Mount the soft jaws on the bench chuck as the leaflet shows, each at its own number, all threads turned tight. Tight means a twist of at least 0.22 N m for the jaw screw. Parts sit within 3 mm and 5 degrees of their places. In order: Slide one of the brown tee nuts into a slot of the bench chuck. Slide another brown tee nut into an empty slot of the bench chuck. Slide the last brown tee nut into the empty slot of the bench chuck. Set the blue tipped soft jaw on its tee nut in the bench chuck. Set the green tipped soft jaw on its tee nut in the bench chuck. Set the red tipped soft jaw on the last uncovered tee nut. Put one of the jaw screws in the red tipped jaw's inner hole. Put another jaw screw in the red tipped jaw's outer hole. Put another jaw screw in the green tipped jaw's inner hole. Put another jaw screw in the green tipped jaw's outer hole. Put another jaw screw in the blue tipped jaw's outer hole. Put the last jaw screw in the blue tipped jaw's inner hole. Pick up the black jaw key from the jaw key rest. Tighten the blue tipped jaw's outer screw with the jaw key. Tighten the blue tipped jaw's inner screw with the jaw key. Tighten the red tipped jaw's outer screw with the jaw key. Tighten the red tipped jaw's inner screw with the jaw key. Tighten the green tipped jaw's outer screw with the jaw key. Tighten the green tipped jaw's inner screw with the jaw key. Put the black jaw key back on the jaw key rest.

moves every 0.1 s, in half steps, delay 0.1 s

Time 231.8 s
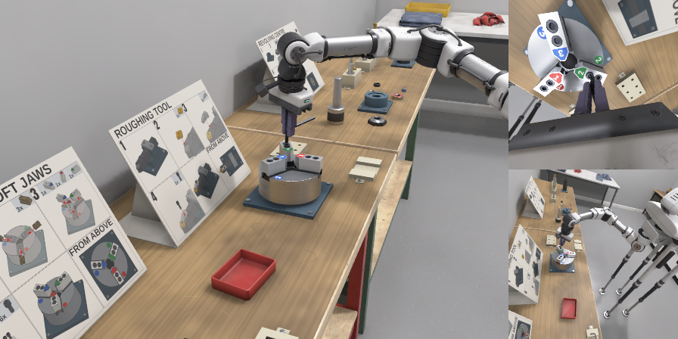C526 R523630579498599515441487579008e613574586

R501510496
R501506496500500500500
R501506496498500500500
R501504496494500499500
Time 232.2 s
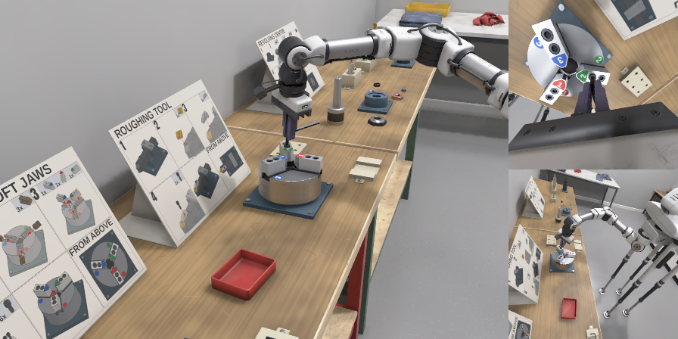C526 R524632578498598518448484584008e613573585

R500504500484500498500
R500504502476500497500
R499504504476496497500
R499502504482490497500
